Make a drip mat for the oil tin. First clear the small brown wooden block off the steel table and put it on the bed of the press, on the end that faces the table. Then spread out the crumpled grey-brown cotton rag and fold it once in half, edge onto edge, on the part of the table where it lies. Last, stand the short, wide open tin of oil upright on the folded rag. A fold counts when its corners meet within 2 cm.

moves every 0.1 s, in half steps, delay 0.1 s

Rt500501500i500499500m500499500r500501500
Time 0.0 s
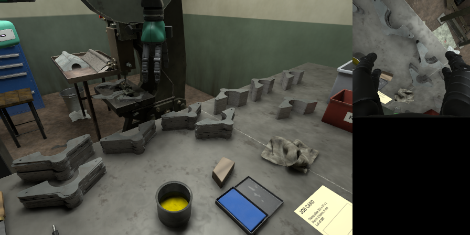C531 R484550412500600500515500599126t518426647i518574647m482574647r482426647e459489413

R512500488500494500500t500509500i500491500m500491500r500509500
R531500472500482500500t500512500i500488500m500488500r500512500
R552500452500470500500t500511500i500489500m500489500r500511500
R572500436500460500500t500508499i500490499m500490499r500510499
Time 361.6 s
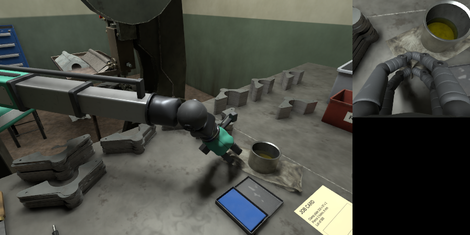C531 R542606374558576530546500411000t519497646i518507648m482509648r482493648e482559365

R493502519499526502500
R497508512497518505500
R500510507498508508500
R502508501
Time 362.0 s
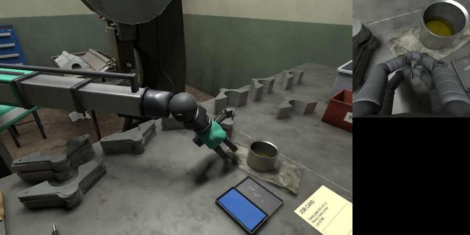C531 R541607377560577520532500405000t519497646i518507648m482509648r482493648e481559372

hold
R498500499
hold
hold
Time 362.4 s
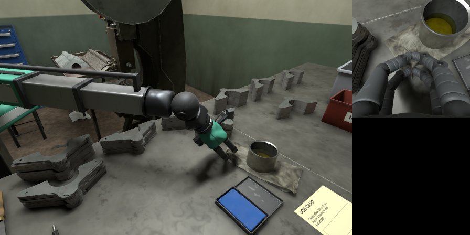C531 R541607377559578519531500405000t519497646i518507648m482509648r482493648e481559372

hold
hold
hold
hold
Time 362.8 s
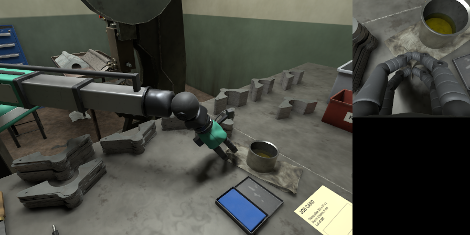C531 R541607377559578519531500405000t519497646i518507648m482509648r482493648e481559372

hold
hold
hold
hold
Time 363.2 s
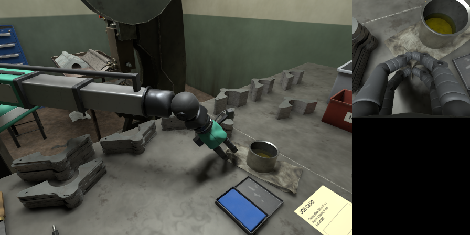C531 R541607377559578519531500405000t519497646i518507648m482509648r482493648e481559372

hold
hold
R502500501500508500500
R502498504501518498500
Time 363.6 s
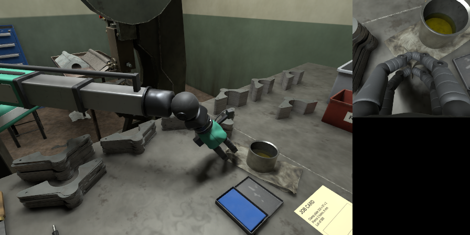C531 R541607377559578519531500405000t519497646i518507648m482509648r482493648e481559373

R501498505501526498500
R501498505501534498500
R504500505500536500500
R504502505499534502500
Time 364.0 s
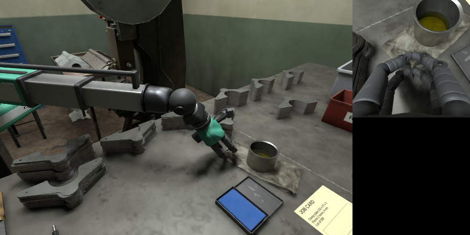C531 R542607378563578506509501400000t519497646i518507648m482509648r482493648e479559381

R504504505499528502500
R502502504499520502500
R502502501
R502500501500502500500
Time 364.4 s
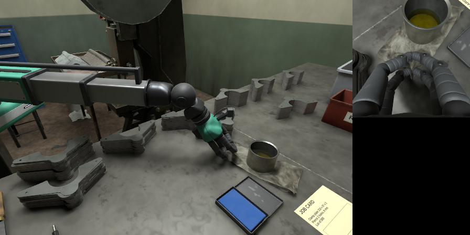C531 R543607378562579494491500400000t519497646i518507648m482509648r482493648e480559387

R500500500
hold
hold
hold
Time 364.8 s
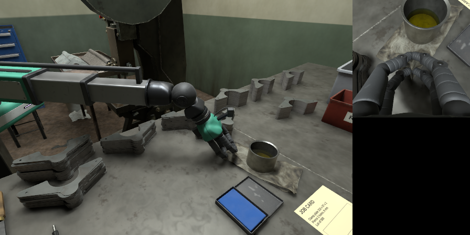C531 R543607378562579494490500400000t519497646i518507648m482509648r482493648e480559387

Rt500522486i500466477m500463476r500537475
Rt500508494i500482489m500480488r500520488
Rt500492499i500502497m500500497r500498497
Rt500487500i500511499m500508498r500490498
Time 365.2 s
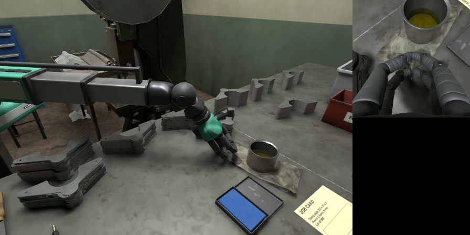C531 R543607378562579494490500400000t519495646i518506647m482509648r482493648e480559387

Rm500509499r500488499
Rm500509500
Rm500504501r500496501
Rm500501501
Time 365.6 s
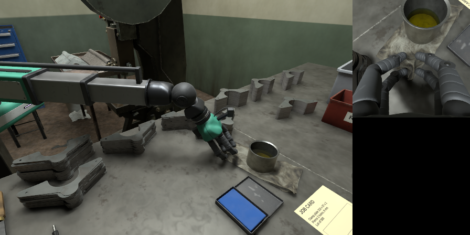C531 R543607378562579494490500400017t519484646i518516646m482517646r482482646e480559387

Rr500501500
Rm500499500r500501500
hold
hold
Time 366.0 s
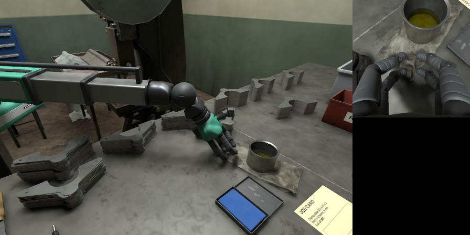C531 R543607378562579494490500400018t519484646i518517646m482518647r482482647e480559387

R497490501500500493500
R495476501499500483500
R491462499498500473500
R485450498496500467500
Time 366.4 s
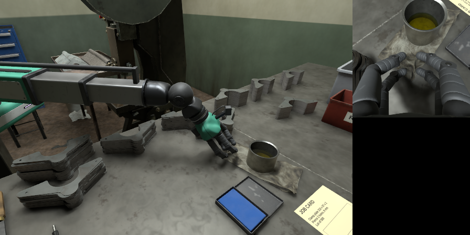C531 R542604379568573494490500400018t519484646i518517646m482517647r482483647e474559387

R462446489496500465500
R439446477496500467500
R421450468497500470500
R415458467498500476500
